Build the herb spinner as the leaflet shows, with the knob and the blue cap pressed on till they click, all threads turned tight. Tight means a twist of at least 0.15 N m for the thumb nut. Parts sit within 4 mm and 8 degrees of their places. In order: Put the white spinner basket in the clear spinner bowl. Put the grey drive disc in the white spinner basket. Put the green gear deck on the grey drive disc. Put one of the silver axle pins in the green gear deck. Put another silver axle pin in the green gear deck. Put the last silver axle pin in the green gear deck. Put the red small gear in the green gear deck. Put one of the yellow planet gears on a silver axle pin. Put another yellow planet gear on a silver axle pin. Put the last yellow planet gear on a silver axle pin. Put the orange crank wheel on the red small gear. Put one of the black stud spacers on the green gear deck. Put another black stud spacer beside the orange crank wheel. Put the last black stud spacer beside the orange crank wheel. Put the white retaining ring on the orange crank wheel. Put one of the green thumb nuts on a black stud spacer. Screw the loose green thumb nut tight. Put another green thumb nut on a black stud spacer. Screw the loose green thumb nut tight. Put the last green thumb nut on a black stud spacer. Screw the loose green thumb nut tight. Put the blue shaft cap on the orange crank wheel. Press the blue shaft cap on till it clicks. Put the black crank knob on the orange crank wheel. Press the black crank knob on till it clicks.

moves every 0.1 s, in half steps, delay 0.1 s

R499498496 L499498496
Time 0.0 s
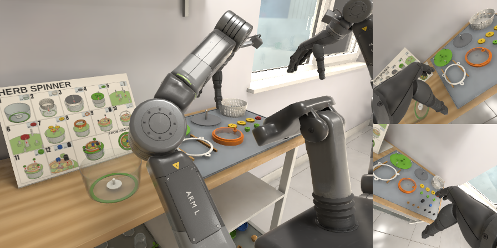C524 R599541451500600500449500586096t515488623i521606624m504606625r487607622l472604602e652556414 L515556422500600500551500414096t515512623i521394624m504394625r487393622l472396602e486547345

R501490494 L501490494
R502474490502500502500e501482496 L503474491502500500500e506484499
R504456487e503464493 L504454489502500502500e509466495
R504440487e501450494 L504440487502500502500e513452492
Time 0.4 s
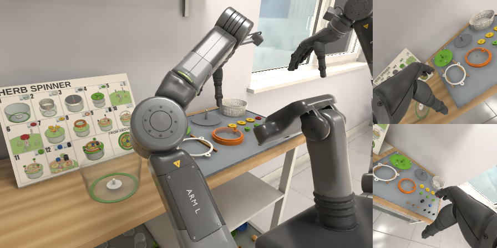C524 R599536450499600501449499586096t515488623i521606624m504606625r487607622l472604602e652552413 L516551421500600501551501414096t515512623i521394624m504394625r487393622l472396602e487544344

R503436491e491446495 L503438491e517448493
R500444498e491450495 L500446498e517450493
R496454501e497454496 L496454503500500500500e513454494
R496456501e501456496 L496456501e511454492
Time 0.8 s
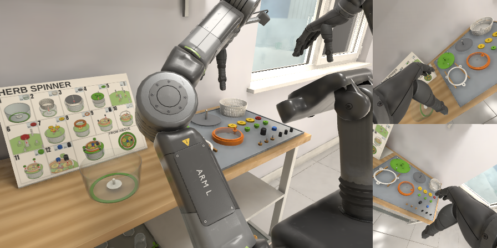C524 R600525448499600501449499586096t515488623i521606624m504606625r487607622l472604602e651544412 L516541420499600501551501414096t515512623i521394624m504394625r487393622l472396602e490535343

R496452499e499452494 L498452498e513452492
R498452498e499454494 L498454498e513454492
R498456500e497456494 L496458501e513456494
R497460505e495460497 L494462503500500498500e512460496
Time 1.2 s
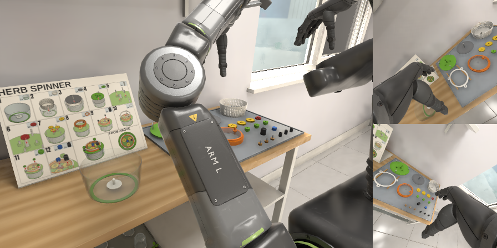C524 R599515449499600501449499586096t515488623i521606624m504606625r487607622l472604602e651532410 L516531421499600501551501414096t515512623i521394624m504394625r487393622l472396602e493523341

R495470505500500498500e500466498 L496472503e508464497
R495486505e501480504 L496488503e502478500
R496498503 L496498503500500500500
L496502501
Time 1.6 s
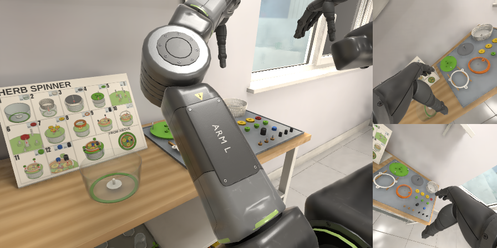C524 R599512450500600500449500586096t515488623i521606624m504606625r487607622l472604602e651527410 L515528422500600500551500414096t515512623i521394624m504394625r487393622l472396602e494518340

R498496498500500500500
R499492494
hold
B500500501
